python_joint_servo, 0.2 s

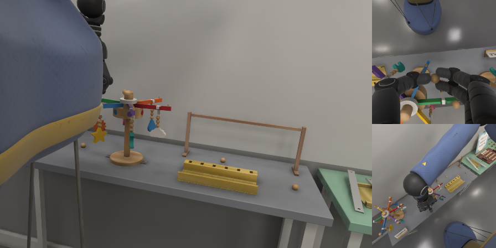R joints 101 13 -102 120 -75 5 115, 555 91 246, -2 2 -100, 15 99 2, 9, tips 0 -18 158, 15 12 160, -15 14 160. Torso joints 780. Base. Camera -210 -390 404, 94 20 -26, 23 -97 9
arm.servo_j([1.760, 0.229, -1.782, 2.087, -1.312, 0.085, 2.001])
arm.gripper.move(0.009)
arm.move_thumb(0.000, -0.018, 0.158)
arm.move_index(0.015, 0.012, 0.160)
arm.move_middle(-0.015, 0.014, 0.160)
torso.move(0.780)
base.move(0.000, 0.000, 0.000)

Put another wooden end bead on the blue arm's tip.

arm.servo_j([1.820, 0.242, -1.848, 2.111, -1.238, 0.124, 2.017])
arm.gripper.move(0.005)
arm.move_thumb(0.000, -0.016, 0.157)
arm.move_index(0.015, 0.012, 0.159)
arm.move_middle(-0.015, 0.012, 0.159)
